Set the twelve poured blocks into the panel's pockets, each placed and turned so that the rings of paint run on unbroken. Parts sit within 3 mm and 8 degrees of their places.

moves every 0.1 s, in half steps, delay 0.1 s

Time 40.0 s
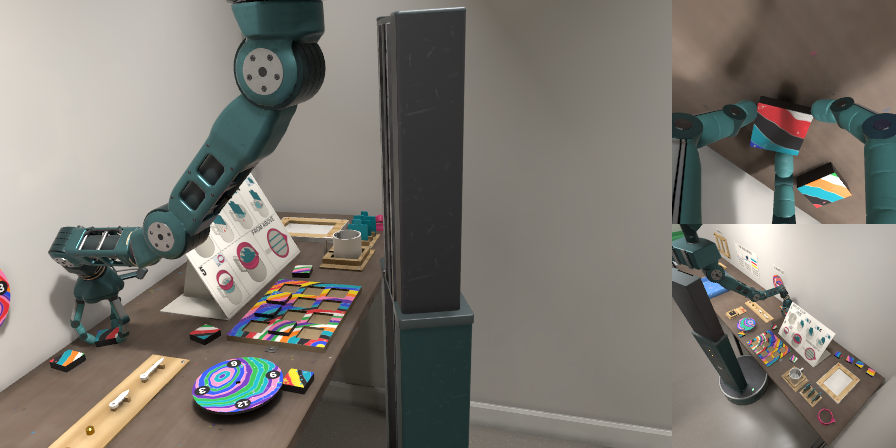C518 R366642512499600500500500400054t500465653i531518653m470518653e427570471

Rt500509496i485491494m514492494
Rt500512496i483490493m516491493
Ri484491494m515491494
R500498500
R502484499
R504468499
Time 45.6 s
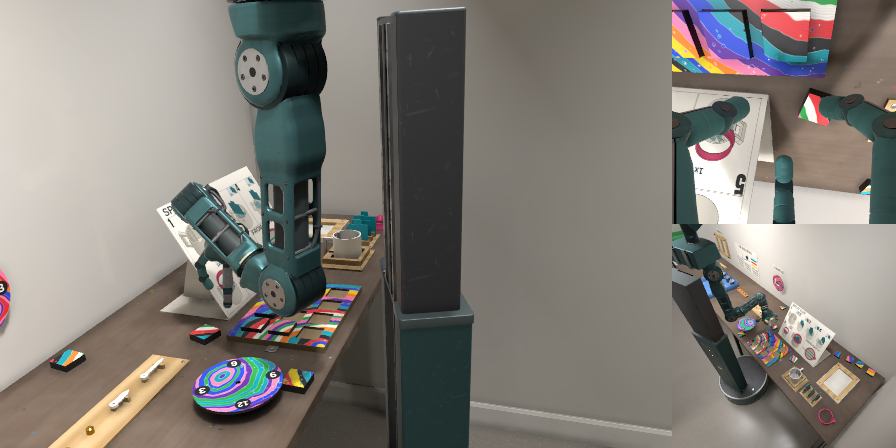C518 R427619515479594525421498439069t500457652i537521652m463521652e473591455

R365502498506490520500
R365500491505466504500
R369496486509444492500
R376494486515430486500
R385496482517422482500
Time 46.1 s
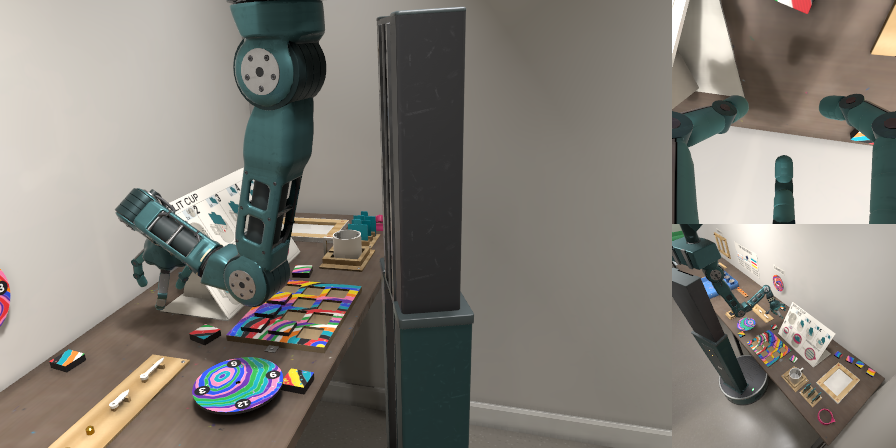C518 R395619513466591525433495426070t500457653i537522652m462522653e459588460

R392498477517418479500
R398504471512418471500
R404514467505424463500
R419532457494436458500
R437552448489448457500
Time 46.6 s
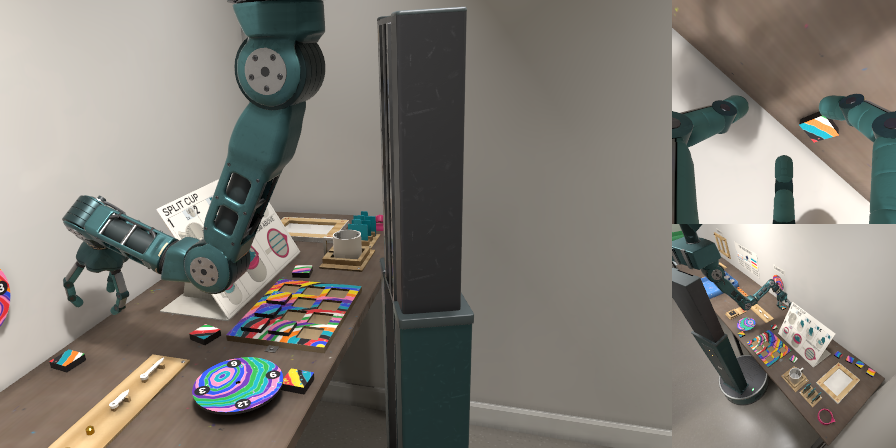C518 R366619506475596512500513401070t500457653i537522652m462522653e442582462

R455566446488464467500
R467568450490478480500
R479552464493488490500
R485532481499492496500
R493516493
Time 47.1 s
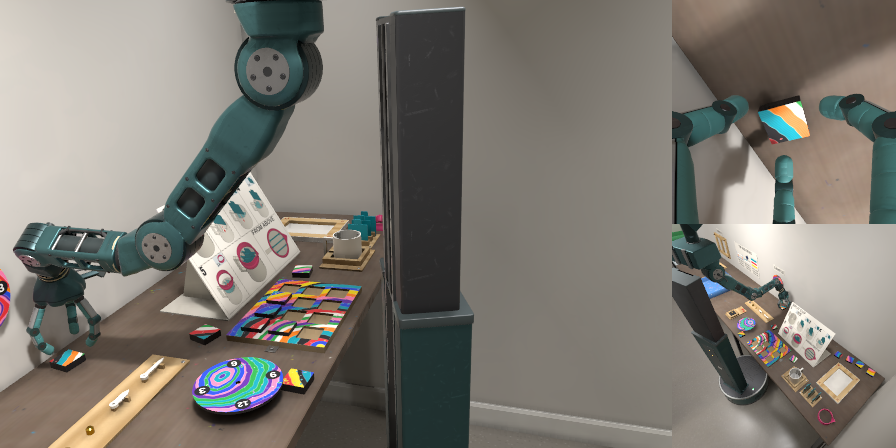C518 R355635493499600500531500405070t500457653i537522652m462522653e425571462

R497506499500498500500
R500500500
hold
R500500500
R494504499
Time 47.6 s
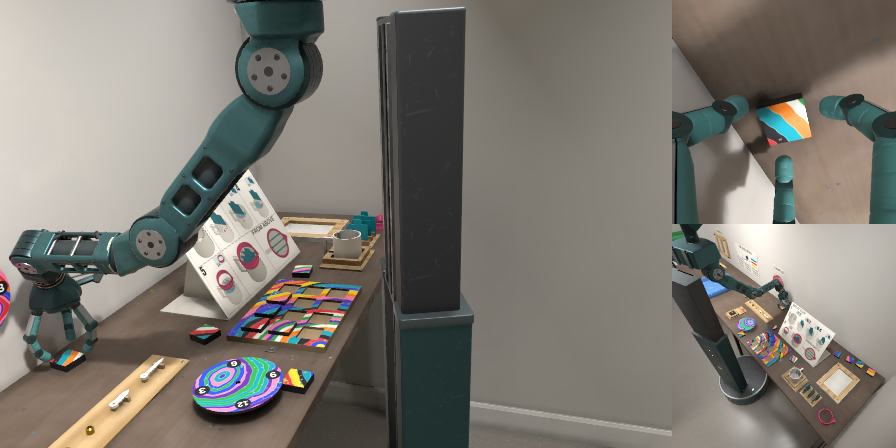C518 R354637492500600500534500406070t500457653i537522652m462522653e424570462

R489508498
R491514497
R496516498t500502500i498499501m502499500
R500518500t500504499i496498500m505497499
R502518499t500502500i499499500m502499500
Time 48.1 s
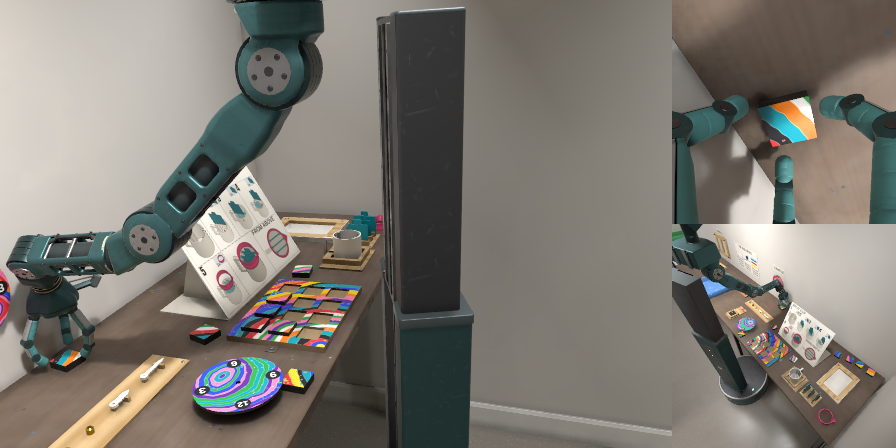C518 R352639491500600500534500406070t500457653i537521652m463522653e422568462

R500512500t500507500i495497500m506497500
Rt500511500i491495500m509495500
Rt500512500i490494500m510494500
Rt500503499i495497499m506497499
Rt500507497i489494496m511494496
